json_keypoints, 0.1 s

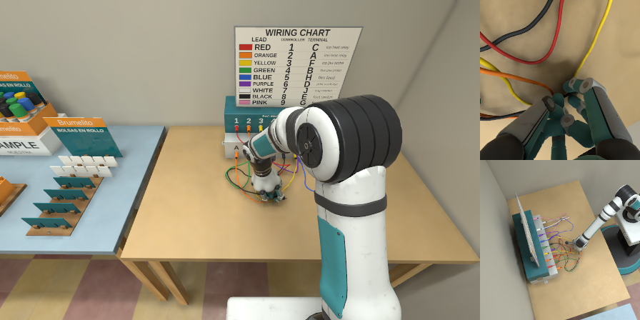R 528 70 854, -2 -26 -97, -97 -22 8, 23, tips 0 25 105, 21 -7 147, 13 18 146, 4 -11 124, 23 9 78. Base. Head 0 45. Camera 24 188 1557, 71 0 -71, 0 -100 0
{"arm": {"points": [529.6, 101.4, 969.4, 548.6, 74.9, 851.9, 506.8, 65.3, 855.2], "thumb": [0.0, 24.8, 105.4], "index": [21.3, -6.7, 146.6], "middle": [13.1, 17.9, 146.2], "ring": [4.2, -10.8, 124.1], "little": [23.4, 9.4, 78.4]}, "base": [0.0, 0.0, 0.000], "head": [0.001, 0.785]}

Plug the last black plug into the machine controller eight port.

{"arm": {"points": [528.1, 101.4, 969.2, 551.2, 75.0, 851.6, 502.0, 62.8, 855.7], "thumb": [0.0, 27.7, 99.2], "index": [20.7, -6.1, 146.4], "middle": [13.1, 18.0, 146.2], "ring": [12.0, -16.9, 112.7], "little": [21.1, 6.9, 91.7]}}
